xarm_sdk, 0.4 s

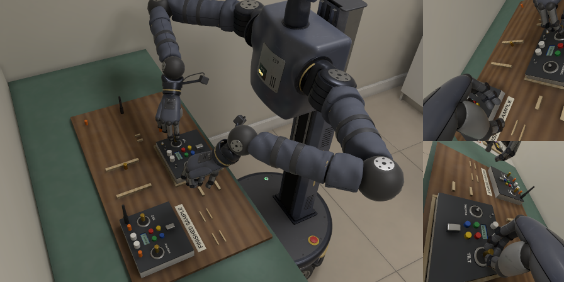R 424 -57 74, 2 6 -100, 54 84 6, 1, tips 14 37 124, 24 55 125, 6 51 125, -10 43 56, -22 42 51. L 456 214 139, 0 0 -100, -81 59 0, 23, tips 15 -28 125, 23 -66 126, 7 -66 125, -10 -40 66, -22 -39 60. Base. Camera 764 894 1018, -32 -64 -69, -90 44 1
right.set_servo_cartesian([424.3, -56.6, 74.0, 176.7, -1.0, 147.1])
right.set_gripper_position(9)
right.move_thumb(14.0, 37.3, 124.0)
right.move_index(24.3, 55.3, 125.3)
right.move_middle(5.8, 51.4, 124.8)
right.move_ring(-10.1, 42.7, 55.9)
right.move_little(-22.1, 42.2, 51.0)
left.set_servo_cartesian([455.6, 214.1, 138.6, -179.9, 0.3, -126.4])
left.set_gripper_position(200)
left.move_thumb(14.5, -28.2, 124.7)
left.move_index(23.3, -65.7, 126.0)
left.move_middle(6.7, -65.9, 125.5)
left.move_ring(-9.7, -40.2, 66.2)
left.move_little(-21.5, -39.4, 59.8)
base.move(0.0, 0.0, 0.0)

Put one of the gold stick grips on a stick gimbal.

right.set_servo_cartesian([424.0, -55.4, 72.9, 176.4, -1.1, 106.5])
right.set_gripper_position(4)
right.move_thumb(18.0, 47.3, 121.0)
right.move_index(21.3, 47.3, 122.3)
right.move_middle(5.8, 49.7, 124.0)
right.move_ring(-10.7, 42.2, 56.3)
right.move_little(-21.7, 42.2, 51.0)
left.set_servo_cartesian([456.0, 214.1, 138.5, -179.9, 0.3, -126.4])
left.set_gripper_position(199)
left.move_thumb(14.5, -28.3, 124.7)
left.move_index(23.3, -66.4, 126.1)
left.move_middle(6.6, -66.8, 125.5)
left.move_ring(-9.8, -40.2, 65.6)
left.move_little(-21.3, -39.5, 59.8)
